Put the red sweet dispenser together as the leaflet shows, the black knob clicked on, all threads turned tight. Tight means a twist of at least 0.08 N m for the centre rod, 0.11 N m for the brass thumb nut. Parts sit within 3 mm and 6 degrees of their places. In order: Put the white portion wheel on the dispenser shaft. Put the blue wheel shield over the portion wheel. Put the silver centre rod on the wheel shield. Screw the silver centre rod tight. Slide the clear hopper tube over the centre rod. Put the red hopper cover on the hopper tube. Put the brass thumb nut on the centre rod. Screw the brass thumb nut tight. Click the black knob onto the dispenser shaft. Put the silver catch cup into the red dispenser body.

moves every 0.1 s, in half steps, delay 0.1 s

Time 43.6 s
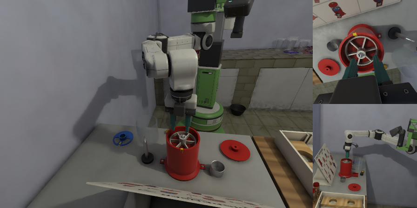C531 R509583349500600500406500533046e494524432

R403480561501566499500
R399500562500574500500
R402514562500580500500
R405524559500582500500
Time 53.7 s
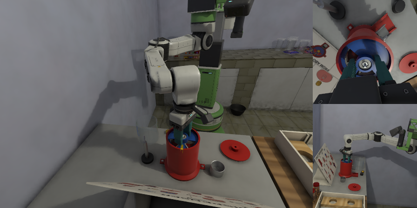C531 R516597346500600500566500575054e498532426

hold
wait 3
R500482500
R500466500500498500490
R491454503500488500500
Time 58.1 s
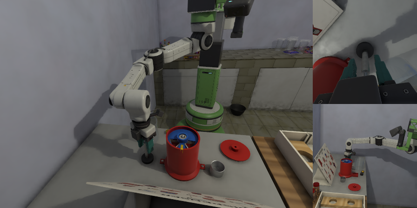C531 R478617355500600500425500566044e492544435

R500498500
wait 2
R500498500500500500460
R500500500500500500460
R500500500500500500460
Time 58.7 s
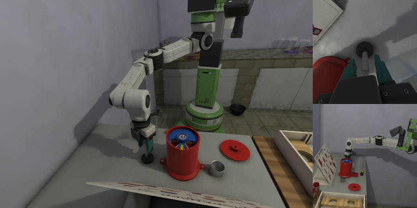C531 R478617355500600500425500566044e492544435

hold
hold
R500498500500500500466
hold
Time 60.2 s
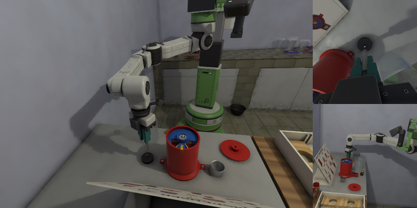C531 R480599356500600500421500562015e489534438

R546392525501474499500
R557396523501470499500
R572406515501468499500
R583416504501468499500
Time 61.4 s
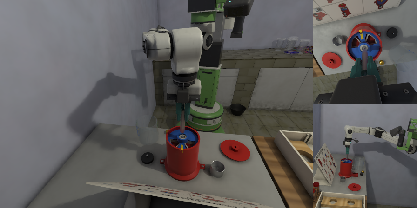C531 R515574346500600501402500521015e499520426

hold
hold
R501502501
R501506501
R500508500
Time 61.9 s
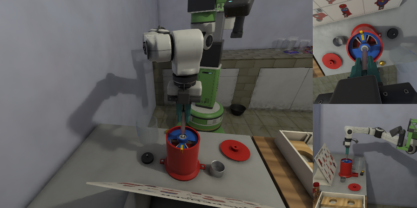C531 R516575346500600500402500521015e499521426

R500510500
R500510500
R500510500
R500510500
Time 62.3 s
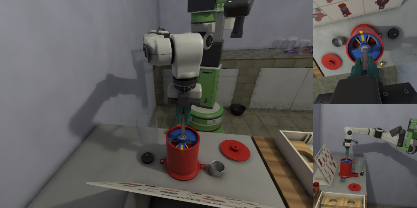C531 R515577346500600500402500521015e499522426

R500510500
R500506500
hold
R500500500
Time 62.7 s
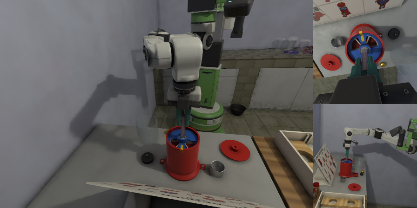C531 R515579346500600501402500521015e499523426

hold
hold
R500500500500522500504
R500500500500550500500
R500500500499580501500
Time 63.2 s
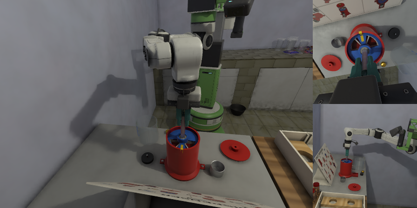C531 R515579346500600501405500532015e499523426

R500500500499602501500
R500500500499612501500
R500500500499614501500
R500500500499614501500
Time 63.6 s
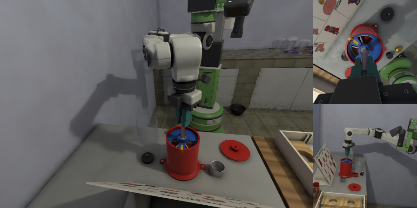C531 R515579346501600500453500588015e499522426

R500500500500614503500
R500500500501614501500
R500500500500614500500
R500500500500614500500
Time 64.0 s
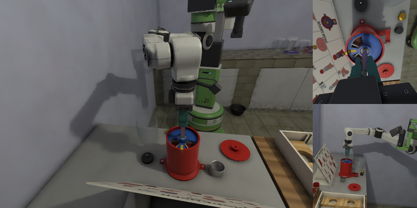C531 R515579346501600500535500594015e499521427

R500500500501614501500
R500500500501614501500
R500500500500614500500
R500500500500616500500
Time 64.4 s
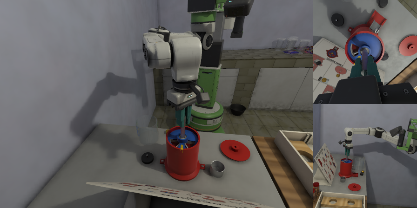C531 R515579346500600500593500536015e499520427

R499500499501616501500
R499500499501614501500e503502497
R499500499500614500500
R499500499500614500500
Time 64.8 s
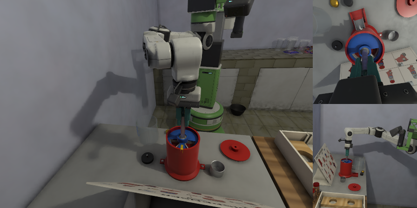C531 R516579346500600500588500453015e499519427

R499500499501614501500
R499500499501614501500
R499500499499614501500
R499500499500614503500
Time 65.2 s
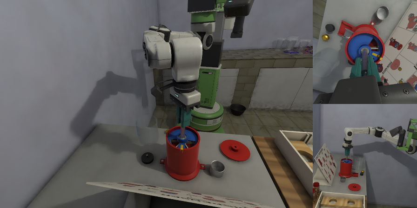C531 R516579346500600500523500403015e499518427

R499500499501616501500
R499500499500616500500
R499500499500610500500
R499500499500590500500
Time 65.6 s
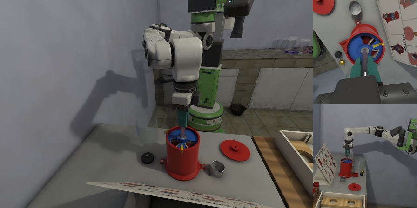C531 R516579346500600500442500419015e500516427

R499500499500566500500
R500500500500536500500
hold
hold
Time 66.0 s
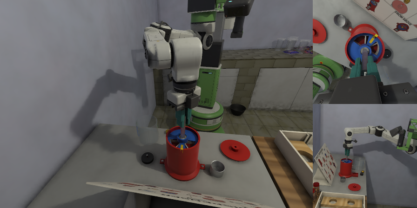C531 R516579346500600500414500448015e500515427

hold
R500500500500500500510
R500500500500500500509
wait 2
R500500500
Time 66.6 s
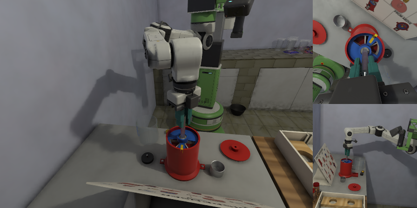C531 R516579346500600500414500448024e500515426

hold
R500500500500488500500
R500500500500466500500
R500498500500436500500
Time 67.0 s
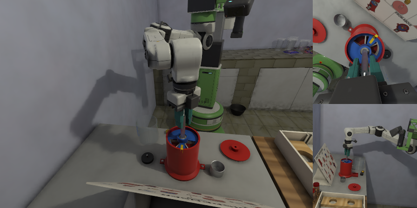C531 R515579346500600500421500439024e500516426

R500498500500410500500
R499498501500394500500
R500500503500388500500
R501500501500388500500
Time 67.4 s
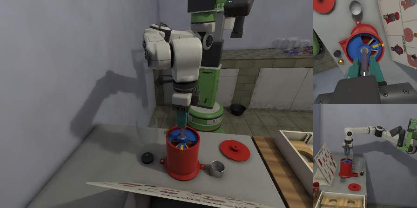C531 R515579346500600500483500401024e500517427

R500500500500388500500
R500498500500388500500
R500498500500388500500
R500500500500388500500
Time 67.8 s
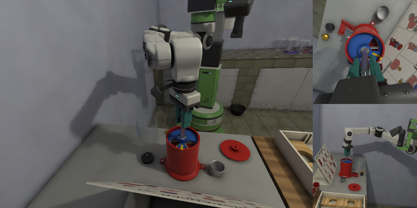C531 R515579346500600500562500421024e499519426

R500500500500388500500
R501498501500388500500
R501498501501388499500
R500500500501388499500
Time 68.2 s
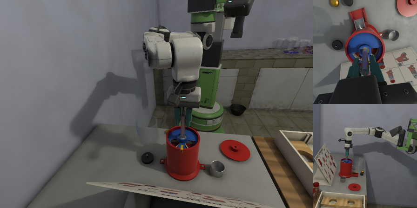C531 R515579346500600500600500493024e499520426

R501500499500386500500
R501498499500386500500
R500498500500388500500
R499500501500388500500
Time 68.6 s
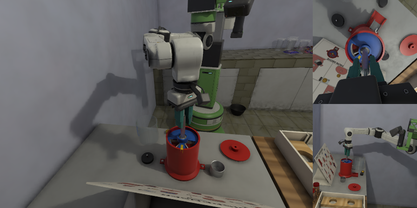C531 R515579345500600500572500570024e499521426

R500500503501388499500
R501498501501388499500
R501498499500388500500
R500500500500388500500
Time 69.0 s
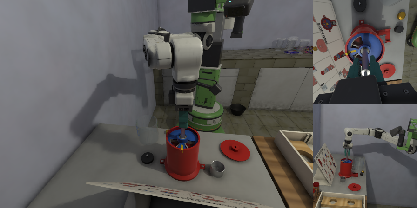C531 R515579346500600500496500600024e499522426

R500500500501388499500
R500498500501388499500
R501498501500388500500
R501500501500400500500
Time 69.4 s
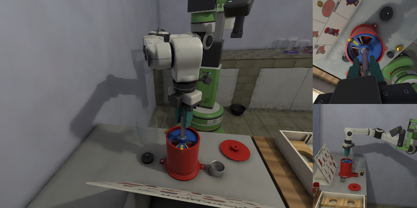C531 R515579346500600500424500564024e499523426

R500500500500422500500
R500498500500450500486
R500498500500478500500
hold
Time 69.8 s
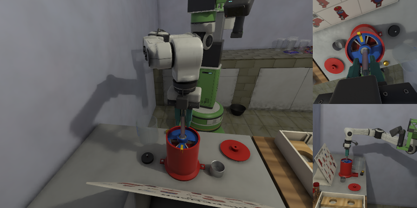C531 R515579346500600500404500529024e499523426

hold
hold
hold
hold
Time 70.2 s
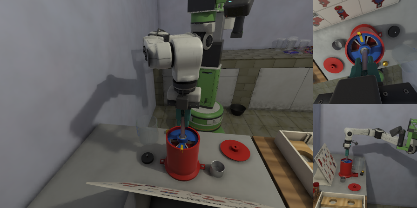C531 R515579346500600500404500529015e499523426

hold
R501500501500512500494
R501500501500534500500
R500500500500564500500
R501500501500592500500
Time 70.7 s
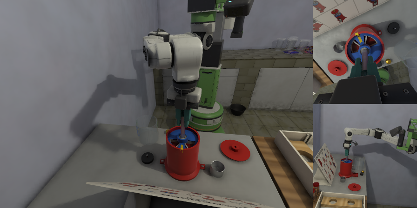C531 R515579346500600500415500553015e499523426

R501500501500606500500
R501500501500612500500
R503500500500614500500
R501500499500612500500
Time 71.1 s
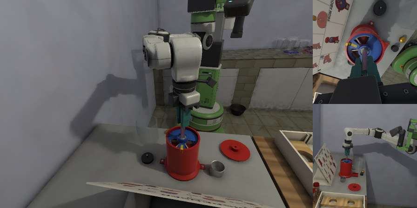C531 R515579346500600500480500598015e499522426

R501500499500612500500
R501500499499612501500
R501500499500612503500
R501500499501614501500
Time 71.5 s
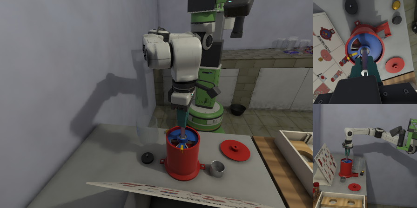C531 R515579346500600500559500580015e499521427

R501500499500614500500
R500500497500612500500
R500500497500612500500
R500500497501614501500
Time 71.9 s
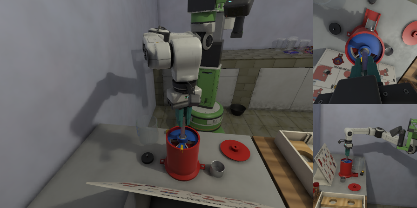C531 R515579346500600500600500509015e499520427

R500500497501614501500
R500500497499612501500
R499500496499612501500
R499500496500614503500
